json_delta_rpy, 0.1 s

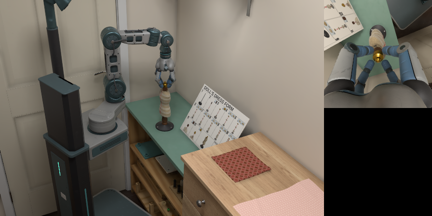R 455 -73 283, 0 1 -100, -2 100 1, 36, tips 0 -27 158, 27 0 157, 0 27 157, -28 0 157. Base. Camera -1000 -1467 1300, 62 60 -50, 70 -71 0

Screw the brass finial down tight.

{"arm": {"grip": 0.18, "thumb": {"thumb_x": 0.0, "thumb_y": 6.9, "thumb_z": 0.2}, "index": {"index_x": -6.7, "index_y": 0.0, "index_z": 0.6}, "middle": {"middle_x": 0.0, "middle_y": -6.0, "middle_z": 0.0}, "ring": {"ring_x": 6.3, "ring_y": 0.0, "ring_z": 0.2}}}
